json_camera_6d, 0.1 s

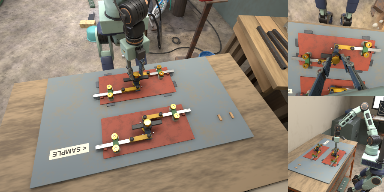R -37 -107 665, -2 53 85, 84 -46 30, 40. Base. Camera 615, 2 -52 -85
{"arm": {"position": [-0.037, -0.107, 0.665], "rotation": [-0.543, -0.719, 0.434, 0.840, -0.455, 0.297], "gripper": 0.040}, "base": [0.000, 0.000, 0.000]}

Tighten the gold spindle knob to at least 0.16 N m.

{"arm": {"position": [-0.037, -0.107, 0.665], "rotation": [-0.475, -0.753, 0.456, 0.880, -0.397, 0.262], "gripper": 0.020}, "base": [0.000, 0.000, 0.000]}
